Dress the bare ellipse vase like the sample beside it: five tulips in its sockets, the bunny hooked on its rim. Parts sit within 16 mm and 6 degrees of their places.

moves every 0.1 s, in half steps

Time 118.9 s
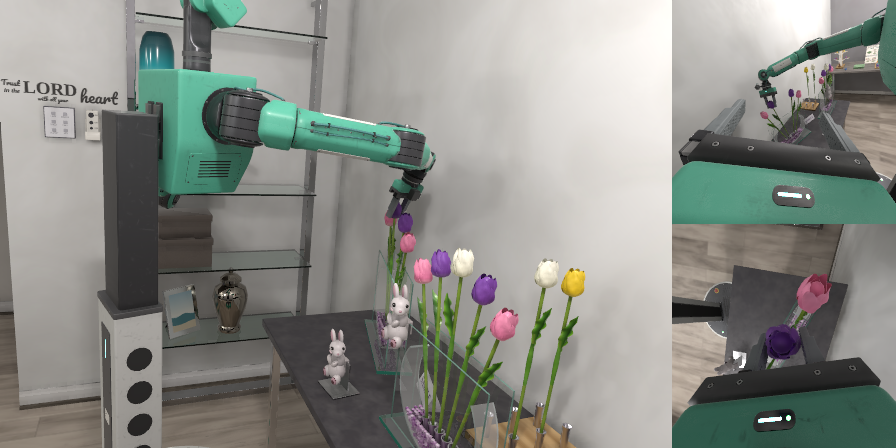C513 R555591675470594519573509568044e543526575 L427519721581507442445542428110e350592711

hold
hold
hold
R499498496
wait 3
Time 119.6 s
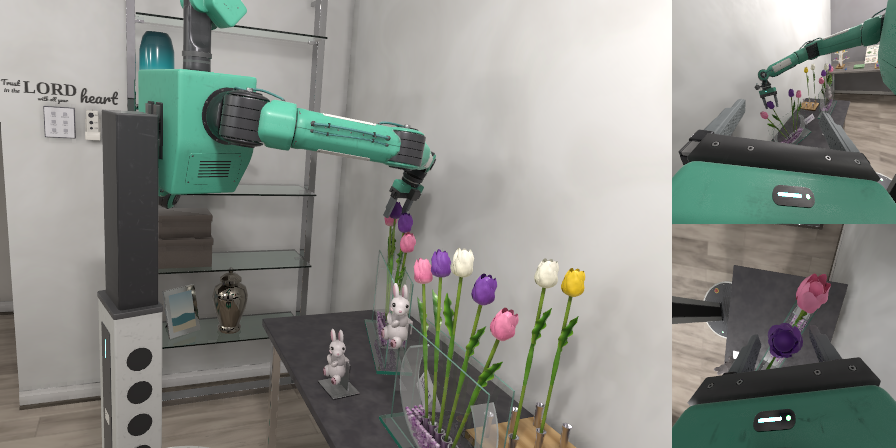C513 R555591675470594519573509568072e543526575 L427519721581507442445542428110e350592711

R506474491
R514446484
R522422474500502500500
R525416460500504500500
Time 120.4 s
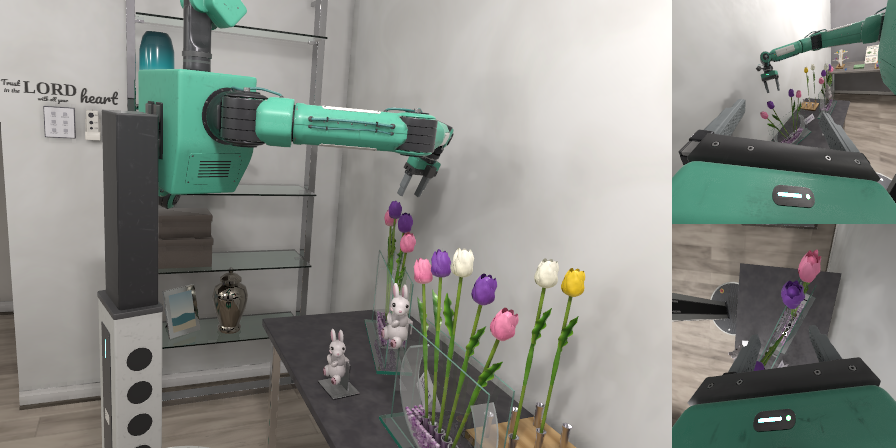C513 R563568657471593522577509563072e547515556 L427519721581507442445542428110e350592711

R520454398504510501500
R518458397503512503500
R518460397503514503500
R518462397502514500500
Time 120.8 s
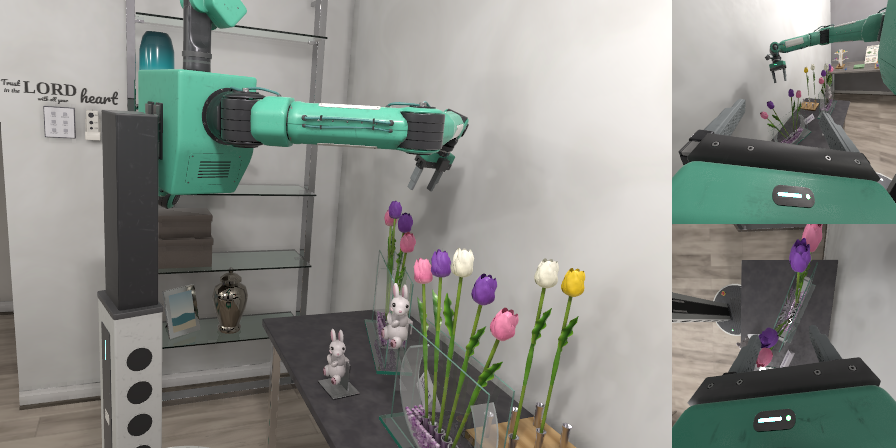C513 R568559636473592527582508556072e545512534 L427519721581507442445542428110e350592711

R518462397502514500500
R518464397504514501500
R520466396504516501500e470490418
R520468396504516501500
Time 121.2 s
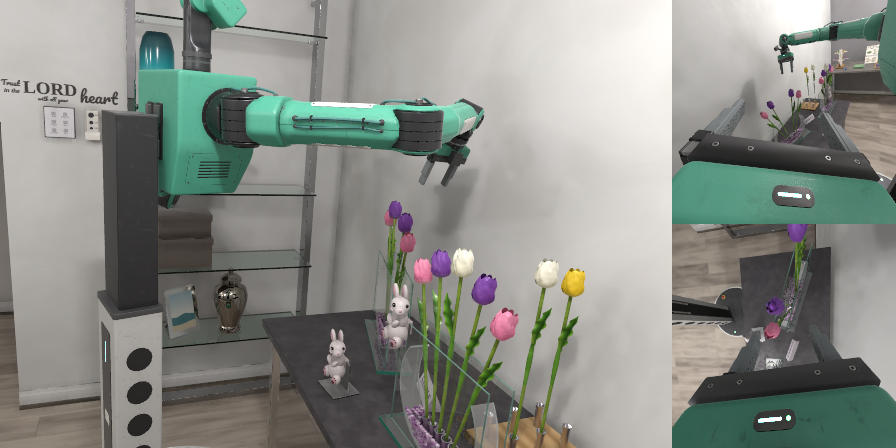C513 R573552614476591533588506547072e540511515 L427519720581507442445542428110e350592711

R521472394504516501500
R521474394504516501500
R522478394504518501500
R522482394504518499500
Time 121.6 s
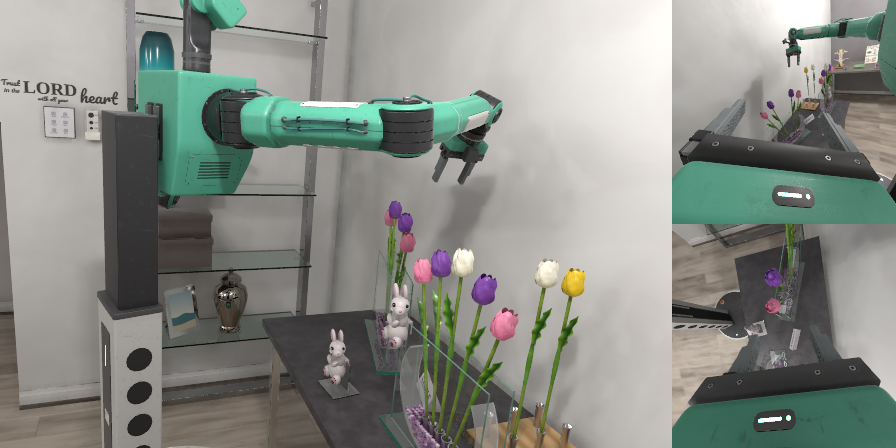C513 R578546592480590538593505536072e532511498 L427519720581507442445542428110e350592712

R524486395504518499500
R524488395504516499500
R524492395504516499500
R524496395504518499500
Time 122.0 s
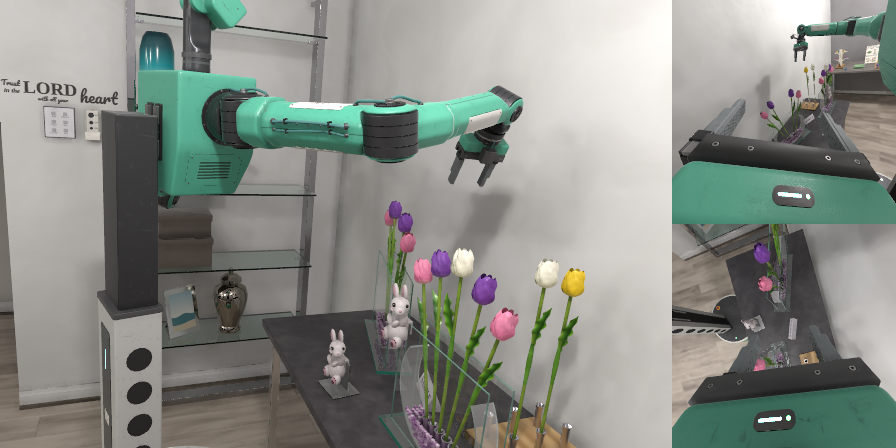C513 R585544570486589544597504524072e522513485 L427519720581507442445542428110e350592712

R524498395504518499500
R527500393504516499500
R529506394504516499500
R528510396502516498500
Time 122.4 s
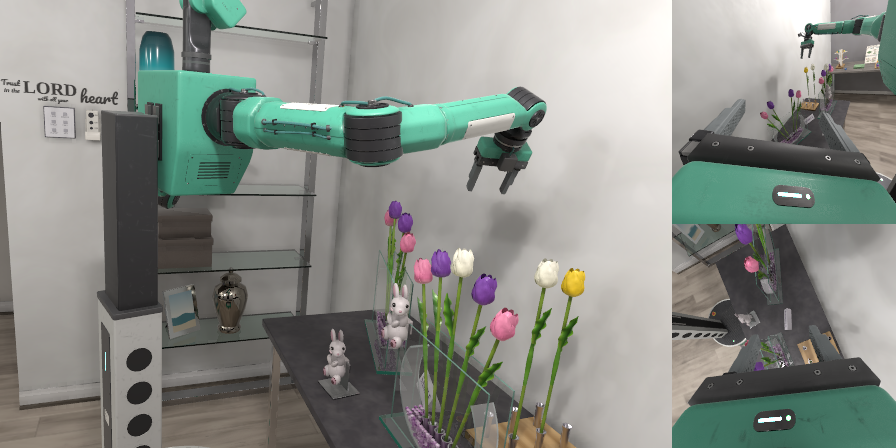C513 R592545547492587549599503512072e514514477 L427519720581508442445542428110e350592712

R528512396502516498500
R528514398502516498500
R528518396502514498500
R528518398503514497500
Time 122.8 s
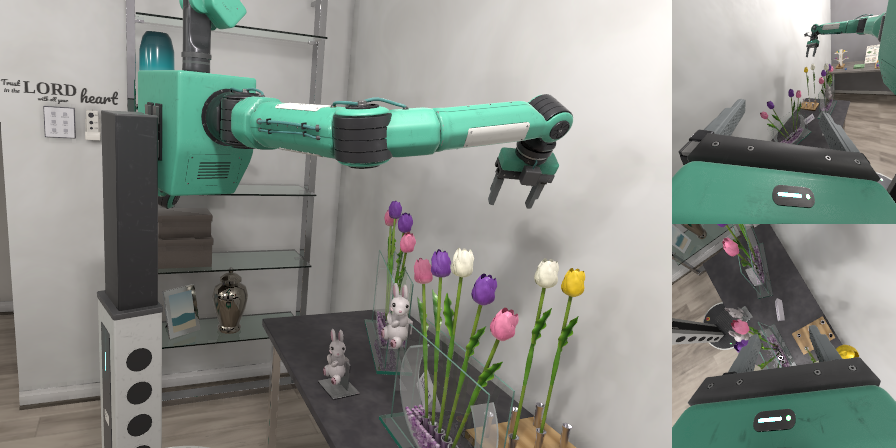C513 R599548525498586551600502500072e510515473 L427519720581508442445542428110e350592712

R530520398503514497500
R531524400502512498500
R533532405502510498500
R531542413500510498500
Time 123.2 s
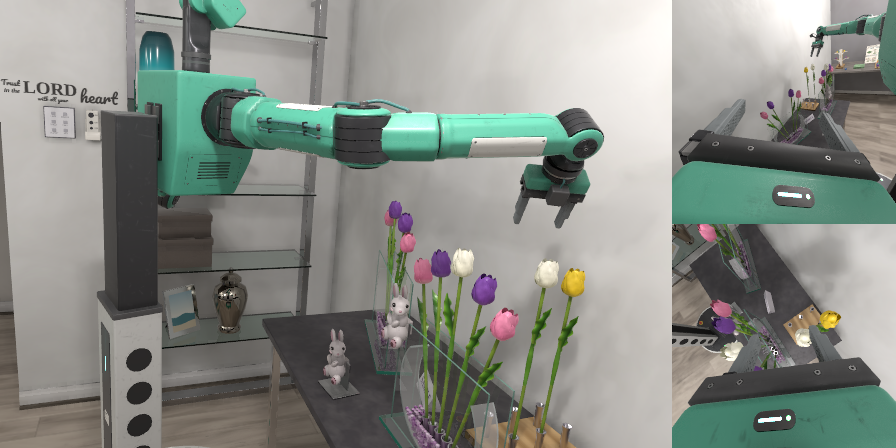C513 R607554504504584554600501492072e511515475 L427519720581508442445542428110e350592712

R529556441500510498500
R524566472500508498500
R515560499e519502518 Le502500500
R506546511
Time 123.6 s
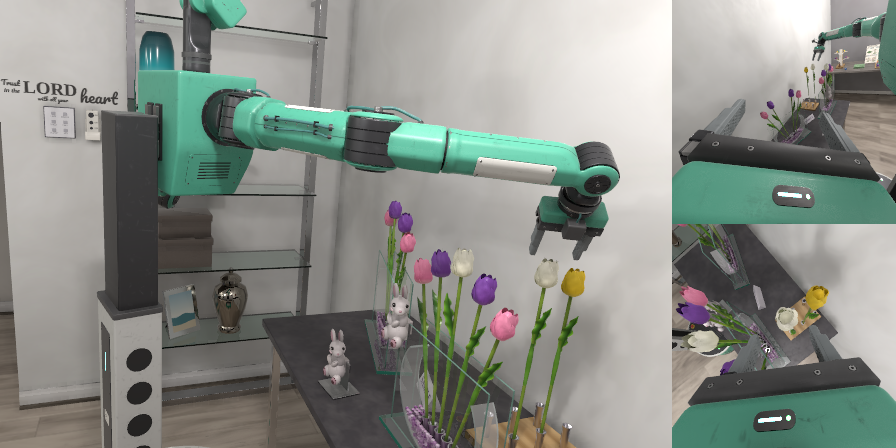C513 R613568496507584554599501486072e516516479 L427519720581508442445542428110e350592712

R502522511
R497508505500502500500
hold
hold
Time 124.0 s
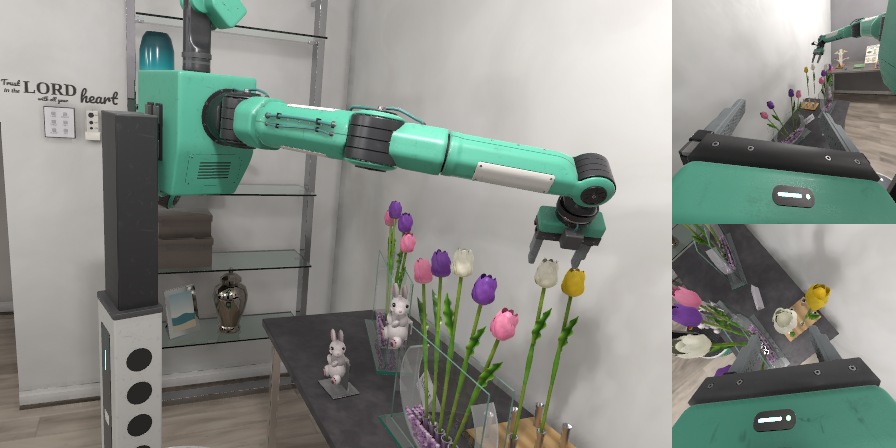C513 R613571497508584554599500485072e516516479 L427519720581508442445542428110e350592712

hold
hold
R497496503
R495494505
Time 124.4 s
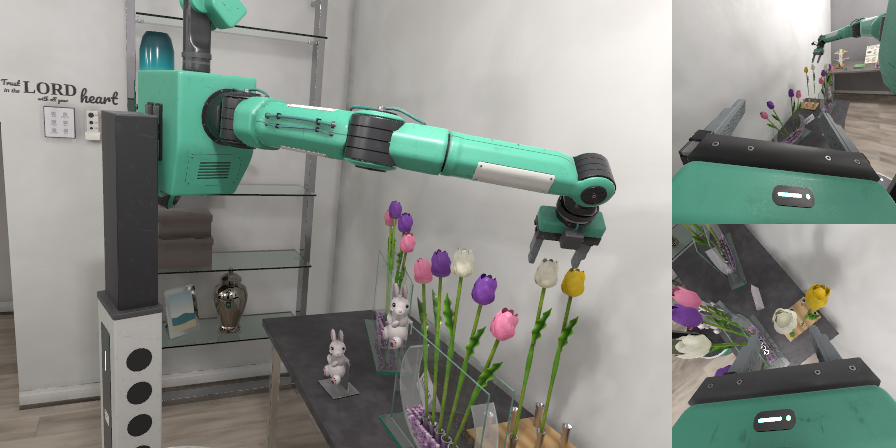C513 R613571498508584554599500485072e516516479 L427519720581508442445542428110e350592712

R495494505
hold
hold
R497500503
R499518514
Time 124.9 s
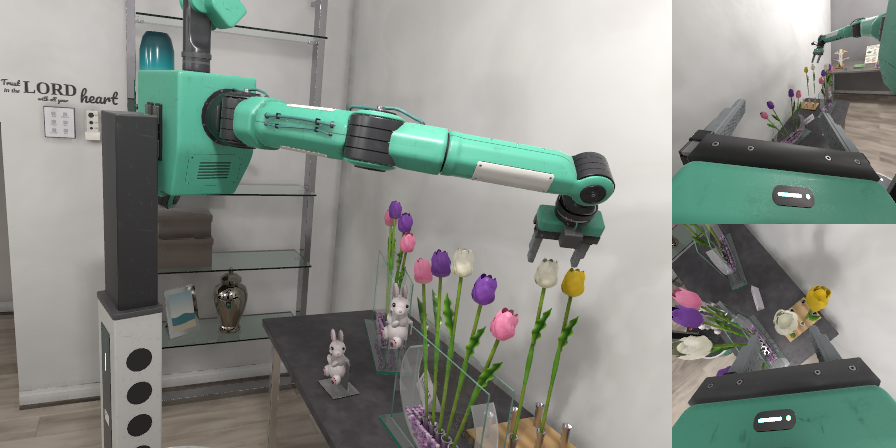C513 R613571498508584554599500485072e516516479 L427519720581508442445542428110e350592712

R501538525
R502548531
R503548533
R500540527
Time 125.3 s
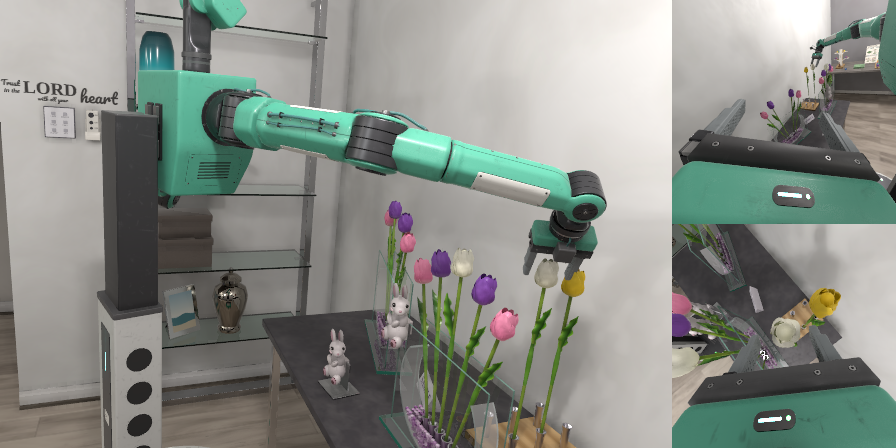C513 R614581504507583555599501486072e518518481 L427519720581508442445542428110e350592712

R500530520498500498500
R498514512
hold
hold
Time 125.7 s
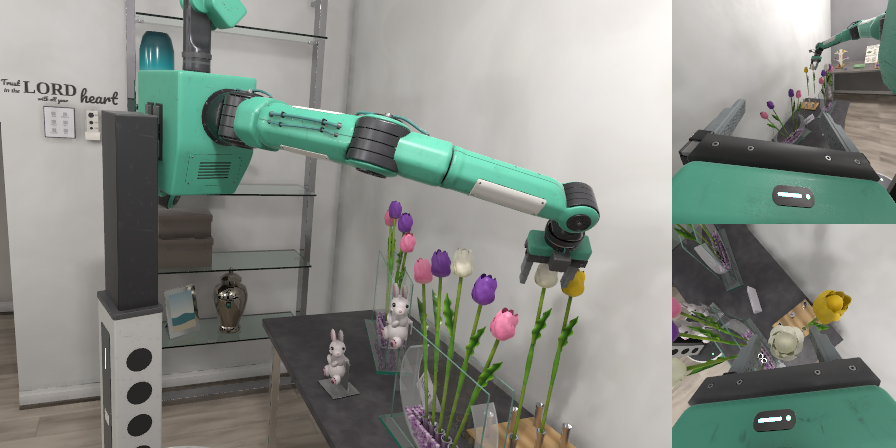C513 R615585507508584554599500485072e518519481 L427519720581508442445542428110e350592712

hold
R498498500500500500467
hold
hold
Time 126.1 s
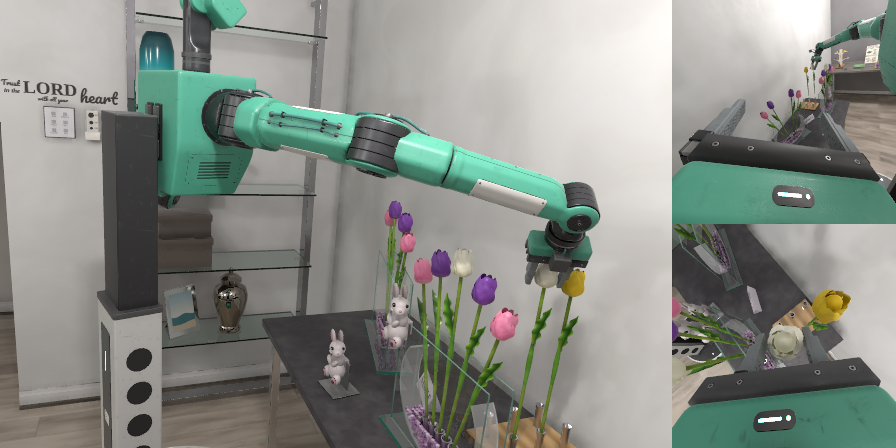C513 R615585507508584554599500485043e519519481 L427519720581508442445542428110e350592712

R496496501
hold
hold
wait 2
R498472502
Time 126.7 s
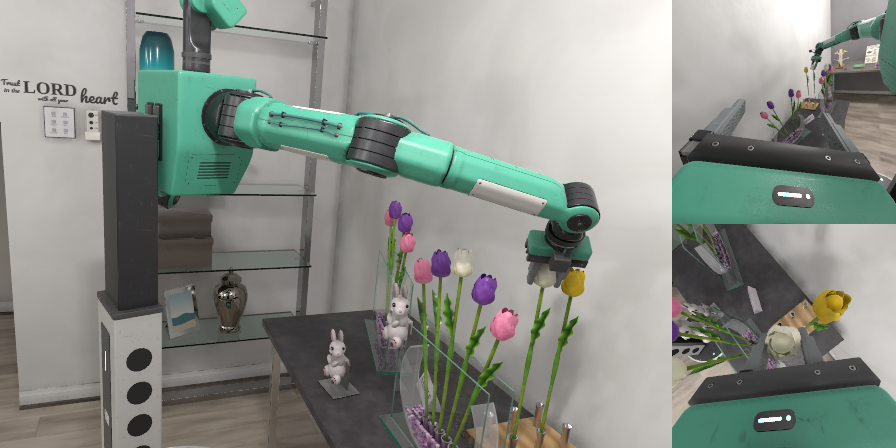C513 R615585507508584554599500485043e519519481 L427519720581508442445542428110e350592712

R496444501
R496418501
R497404503
R500398520500508498500
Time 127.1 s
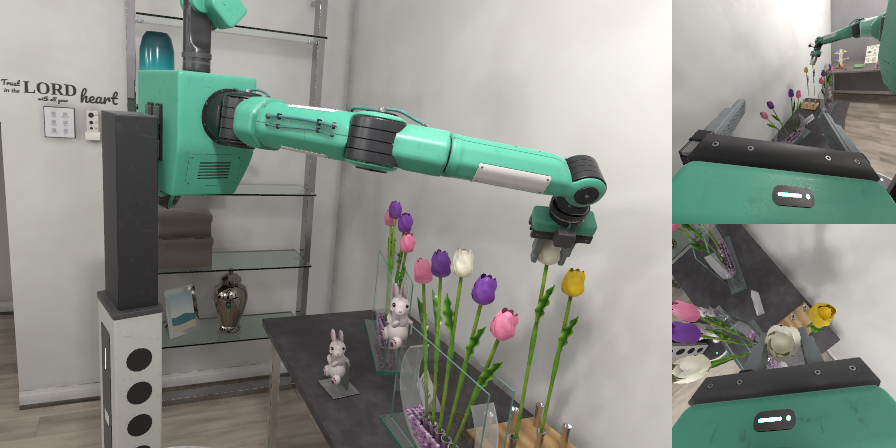C513 R615570507508584554599500485042e517517479 L427519720581508442445542428110e350592712

R503402544500518500500
R507412565500522500500
R510422580500522500500
R512430588500524500500
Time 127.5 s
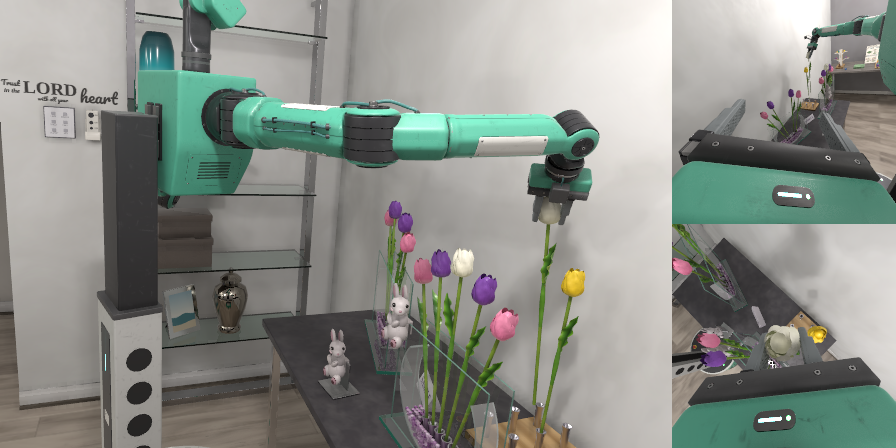C513 R616551519516584552596500471041e515514478 L427519720581508442445542428110e350592712

R509438592500524500500
R502442595500526498500
R494444597500526500500
R485446597500526500500
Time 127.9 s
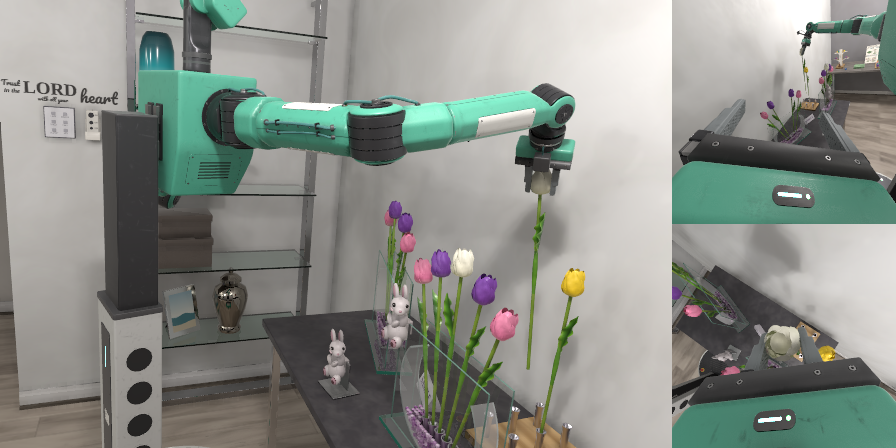C513 R617539539526584547589499454041e517513480 L427519720581508442445542428110e350592712

R477452597500526500500e513486515
R471454596500528500500e511486515
R467456595502528500500e518484520
R464460594502528500500
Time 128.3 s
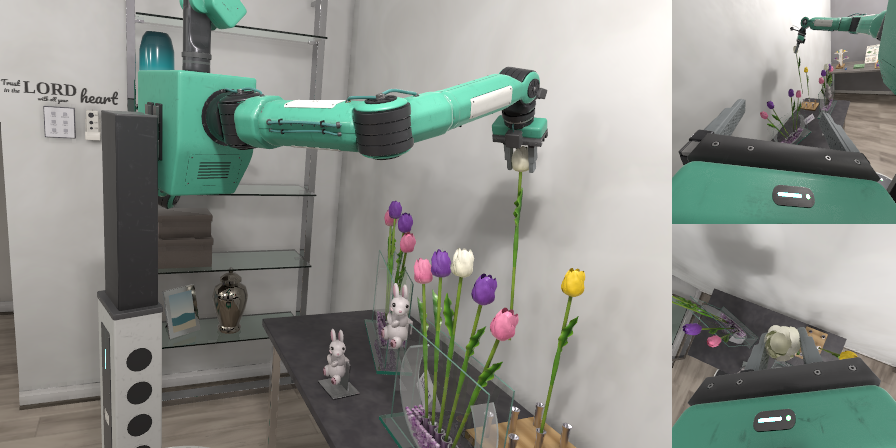C513 R612530559535584541578499437041e520510483 L427519720581508442445542428110e350593712

R461462596500528500500
R458464593500528500500
R456464593500530500500
R454464592500530502500
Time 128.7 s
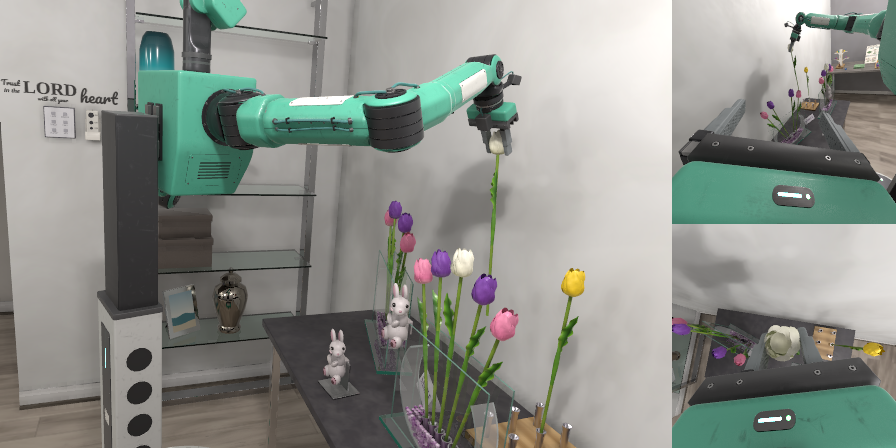C513 R603522579543584533563499422041e526507490 L427519720581508442445542428110e350592712

R452464592500528502500e539468559
R450466592500528500500e538466563
R448468589500530500500e536464569
R446470589500530500500e536460579
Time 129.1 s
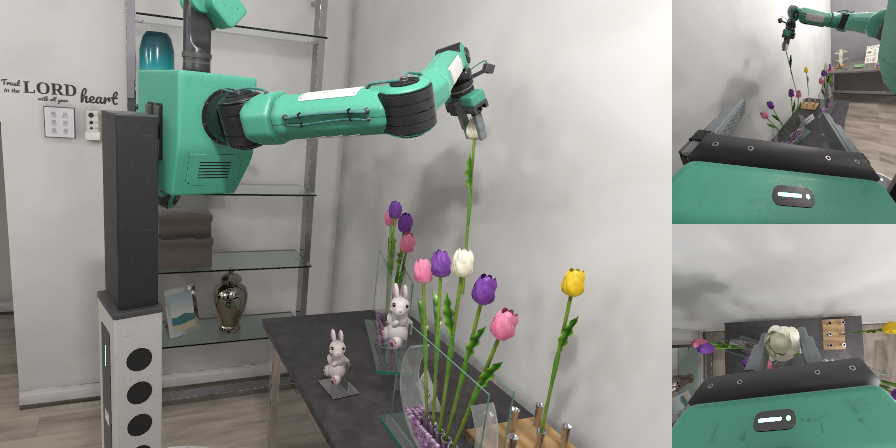C513 R593516598548585523544499410041e533500503 L427519720581508442445542428110e350592712

R446470589500530500500
R446470591500530500500
R446472591502530502500
R446476591502528502500
